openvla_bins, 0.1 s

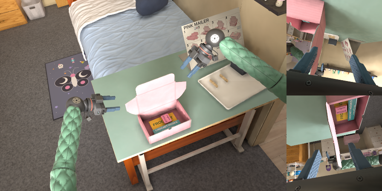R 218 -124 1216, -58 71 40, 38 67 -63, 60. L -148 40 1268, 88 -4 48, -38 -67 64, 70. Base. Camera 1129, -10 -65 -75

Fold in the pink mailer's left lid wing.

121 136 132 128 129 129 139 131 127 129 128 128 128 163 128 128 128
